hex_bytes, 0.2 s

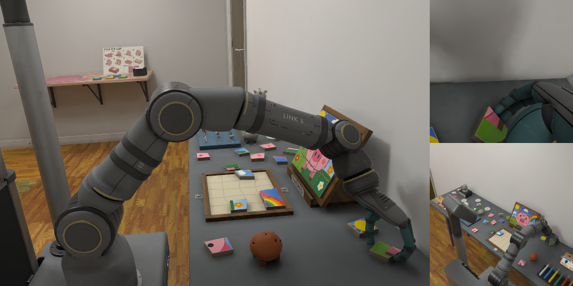R 297 403 513, 0 100 0, 59 0 -81, 42, tips 13 12 105, 20 66 105, 5 65 105. Base. Camera 420, -2 33 94, 100 5 0

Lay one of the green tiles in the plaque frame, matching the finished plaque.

8007FF80780080080094B7F48168008007DF8008027DB807800800800
